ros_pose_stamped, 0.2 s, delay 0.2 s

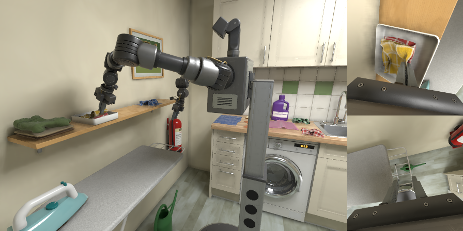R 499 -174 1101, 34 4 -94, 3 -100 -4, 36. L 676 370 1246, 44 1 -90, -90 -1 -44, 3. Base. Camera -136 1072 1451, 44 -87 -23, -89 -45 -1
right_pose: {position: {x: 0.4989, y: -0.1743, z: 1.1012}, orientation: {x: -0.985, y: -0.010, z: -0.172, w: 0.020}}
right_gripper: {position: 0.0358}
left_pose: {position: {x: 0.6761, y: 0.3701, z: 1.2460}, orientation: {x: -0.693, y: 0.684, z: -0.160, w: 0.162}}
left_gripper: {position: 0.0025}
base: {forward: 0.0000, left: 0.0000, turn_left: 0.000}

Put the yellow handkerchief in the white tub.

right_pose: {position: {x: 0.4994, y: -0.1744, z: 1.1009}, orientation: {x: -0.985, y: -0.010, z: -0.172, w: 0.020}}
left_pose: {position: {x: 0.6827, y: 0.3701, z: 1.2274}, orientation: {x: -0.698, y: 0.690, z: -0.135, w: 0.138}}
left_gripper: {position: 0.0125}
base: {forward: -0.0001, left: 0.0000, turn_left: 0.000}
